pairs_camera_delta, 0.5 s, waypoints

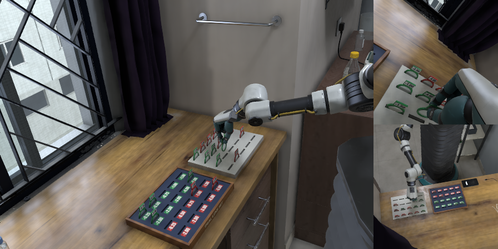R 132 55 1265, 3 85 53, -79 -30 53, 0, tips 15 40 125, 16 54 126, 7 44 69, -10 40 61, -21 40 56. Base. Camera 1531, -9 -86 -50

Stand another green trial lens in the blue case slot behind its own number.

position x=-82 y=+15 z=-72 rotation rx=-0.3 ry=+0.0 rz=+0.0 thumb thumb_x=+0 thumb_y=+8 thumb_z=-2 index index_x=+1 index_y=-8 index_z=-3 middle middle_x=+0 middle_y=+0 middle_z=-3 ring ring_x=+0 ring_y=+1 ring_z=-1 little little_x=+0 little_y=+0 little_z=-1 | base forward=+0 left=+0 turn_left=+0.0
